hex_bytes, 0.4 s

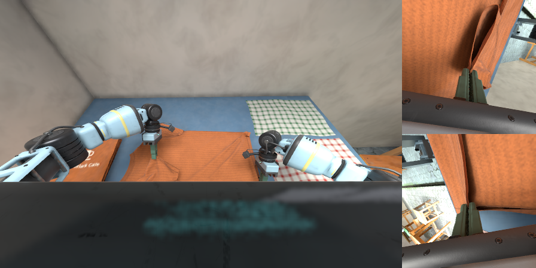R 270 601 190, -3 80 -60, 2 60 80, 3. L -221 564 312, -2 80 -60, -1 -60 -80, 3. Base. Head 0 52. Camera 1439, 0 78 62, 100 0 0

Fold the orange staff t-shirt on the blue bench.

80889F8038E38127F9F268095DE8847087FE7FDF43800800800800800
